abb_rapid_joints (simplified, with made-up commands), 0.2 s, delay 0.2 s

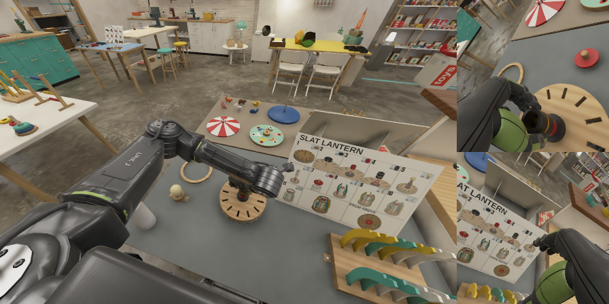R joints -6 100 45 131 90 -93 59, 351 -342 1196, 1 0 -100, 97 -25 1, 96, tips 15 -12 123, 21 106 124, 4 106 125, -13 107 122, -28 104 102. L joints 80 15 -101 110 54 -111 142, 412 59 905, 0 1 -100, -68 -73 -1, 29, tips 15 -22 124, 24 -66 125, 5 -65 125, -10 -40 61, -20 -39 55. Torso joints 453. Base. Head 17 46. Camera 99 22 1423, 67 21 -72, 30 -96 0
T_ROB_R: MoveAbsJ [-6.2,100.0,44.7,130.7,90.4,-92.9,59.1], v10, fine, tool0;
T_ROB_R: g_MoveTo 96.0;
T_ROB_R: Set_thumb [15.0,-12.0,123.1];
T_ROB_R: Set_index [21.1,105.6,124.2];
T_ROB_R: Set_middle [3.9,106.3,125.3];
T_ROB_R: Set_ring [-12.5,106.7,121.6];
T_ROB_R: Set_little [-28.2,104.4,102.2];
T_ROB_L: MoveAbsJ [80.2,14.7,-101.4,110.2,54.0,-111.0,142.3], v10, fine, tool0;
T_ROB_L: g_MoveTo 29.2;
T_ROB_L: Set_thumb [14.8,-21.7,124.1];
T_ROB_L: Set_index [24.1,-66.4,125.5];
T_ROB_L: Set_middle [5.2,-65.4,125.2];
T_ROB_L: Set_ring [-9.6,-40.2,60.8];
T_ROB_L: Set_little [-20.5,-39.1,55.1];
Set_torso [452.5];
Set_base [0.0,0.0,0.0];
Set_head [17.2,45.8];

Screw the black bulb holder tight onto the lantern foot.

T_ROB_R: MoveAbsJ [-6.3,100.0,44.6,130.5,90.3,-92.9,58.9], v10, fine, tool0;
T_ROB_L: MoveAbsJ [88.0,27.5,-111.5,123.4,38.6,-81.3,106.6], v300, fine, tool0;
T_ROB_L: g_MoveTo 14.1;
T_ROB_L: Set_thumb [17.6,-47.4,116.1];
T_ROB_L: Set_index [21.9,-51.5,120.6];
T_ROB_L: Set_middle [5.7,-51.5,119.3];
T_ROB_L: Set_ring [-9.6,-41.1,57.4];
T_ROB_L: Set_little [-20.5,-39.1,53.1];
Set_base [0.1,-0.1,0.0];
Set_head [17.1,45.8];
